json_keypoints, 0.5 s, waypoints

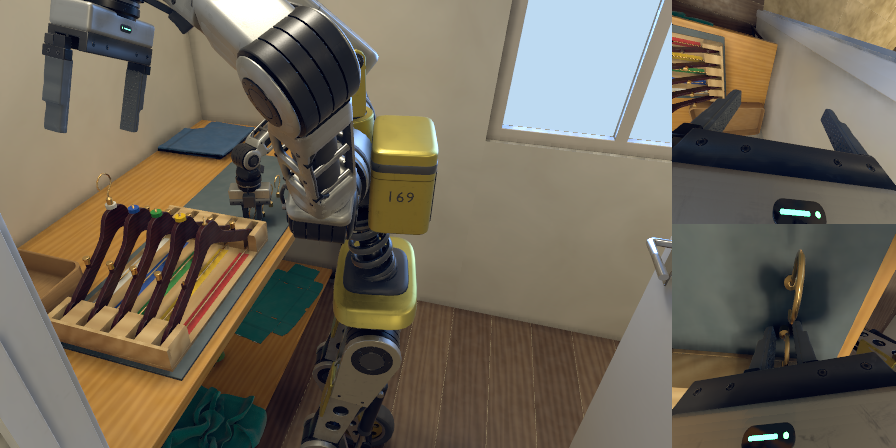R 324 -314 403, 0 0 -100, -99 -14 0, 24. L 302 305 957, 19 35 -92, 12 92 37, 110. Base. Camera -26 798 1166, 8 -83 -56, -99 -10 0
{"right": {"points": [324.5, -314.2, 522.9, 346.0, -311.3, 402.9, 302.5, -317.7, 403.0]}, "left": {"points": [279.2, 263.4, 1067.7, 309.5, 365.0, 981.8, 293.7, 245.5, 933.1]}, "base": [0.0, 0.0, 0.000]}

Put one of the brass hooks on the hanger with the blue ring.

{"right": {"points": [324.8, -314.5, 538.9, 334.1, -313.1, 418.9, 314.4, -315.9, 419.0]}, "left": {"points": [278.5, 263.7, 1067.6, 308.8, 365.4, 981.7, 292.9, 245.9, 933.0]}, "base": [0.1, 0.0, 0.000]}
